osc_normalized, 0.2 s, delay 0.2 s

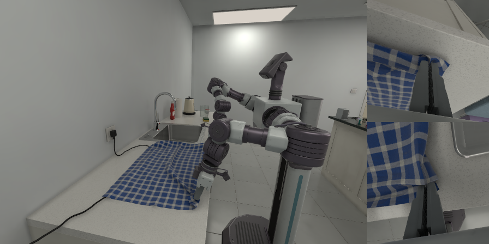R 435 -26 934, 35 2 -94, 5 -100 0, 3. L 430 499 932, 29 4 -96, -6 100 3, 3. Camera 367 1038 1387, 20 -94 -26, -98 -21 1

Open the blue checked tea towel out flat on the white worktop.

[-0.008, 0.004, -0.004, -0.003, 0.009, 0.000, 0.92, -0.008, 0.002, -0.004, 0.000, 0.000, 0.000, 0.90]
